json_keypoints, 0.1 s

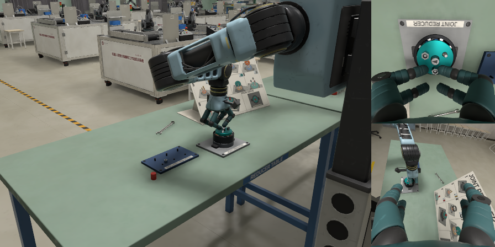R 417 -217 346, 30 76 -57, 95 -22 21, 112, tips 19 -66 131, 19 66 131, -19 66 131, -19 -66 131. L 382 23 55, 0 0 -100, 1 100 0, 13, tips 19 14 109, 19 -15 109, -19 -14 109, -19 14 109. Base. Camera -345 885 525, 67 -64 -37, -70 -72 -1
{"right": {"points": [380.7, -307.9, 414.8, 354.1, -202.3, 331.8, 479.6, -230.8, 359.9], "thumb": [18.6, -65.9, 131.1], "index": [18.6, 65.7, 131.2], "middle": [-18.6, 65.7, 131.2], "ring": [-18.6, -65.7, 131.2]}, "left": {"points": [382.1, 23.3, 174.6, 382.3, 39.7, 54.6, 382.1, 6.5, 54.6], "thumb": [18.6, 14.4, 109.1], "index": [18.6, -15.0, 109.4], "middle": [-18.6, -14.1, 109.2], "ring": [-18.6, 14.1, 109.0]}, "base": [0.0, 0.0, 0.000]}

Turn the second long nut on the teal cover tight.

{"right": {"points": [381.1, -307.7, 414.7, 354.5, -202.2, 331.7, 480.0, -230.8, 359.7]}, "left": {"points": [393.2, 14.8, 175.3, 393.5, 30.5, 55.2, 393.3, -1.7, 55.4], "thumb": [18.6, 14.2, 108.7], "index": [18.6, -14.0, 109.3], "middle": [-18.6, -14.1, 108.9], "ring": [-18.6, 14.3, 109.1]}, "base": [-0.2, 0.1, 0.000]}
